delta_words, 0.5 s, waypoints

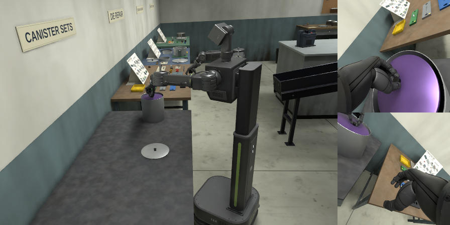R 164 634 2135, 0 100 0, -94 0 34, 44, tips 13 11 104, 20 68 105, 5 67 105, -8 34 55, -18 33 50. L -172 704 1896, -3 100 0, 65 2 -76, 7, tips 12 -26 104, 20 -47 105, 4 -45 106, -8 -36 47, -18 -35 43. Base. Camera 908, -2 41 91, 100 5 0

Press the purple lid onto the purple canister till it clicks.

R right 0 tipaway 0t500500500r500500499l500500500 L right 1 down 8 near 3 tipaway 1 tipleft 1 close 7t501487496i499507497m500504498r500501500l500500500 B500500500
